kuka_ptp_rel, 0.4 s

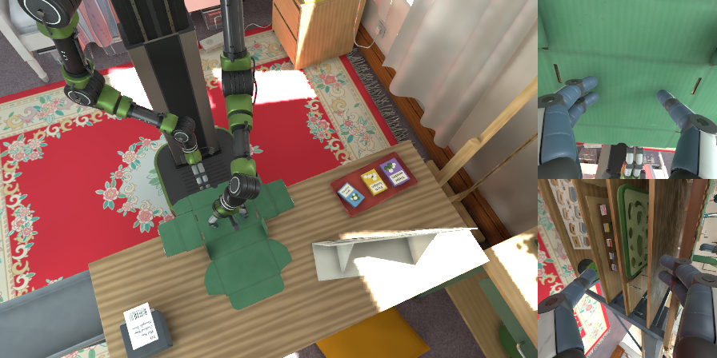R joints -56 -18 84 -15 -59 63, 346 -40 799, 82 0 -58, 58 0 82, 85, tips 0 -52 146, 12 50 147, -12 50 147. L joints -19 19 65 39 -74 100, 551 -5 888, 0 1 -100, -1 -100 -1, 79, tips 0 49 146, 12 -48 147, -12 -47 146. Torso joints 775. Base. Camera 1015 -72 2198, -38 18 -91, 39 92 1

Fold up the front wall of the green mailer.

R: PTP_REL {A1 7.34, A2 2.88, A3 -2.08, A4 1.26, A5 0.84, A6 -7.92}
R: GRIP(85.2)
L: PTP_REL {A1 0.13, A2 1.24, A3 -4.87, A4 0.73, A5 2.72, A6 -2.49}
L: GRIP(79.7)
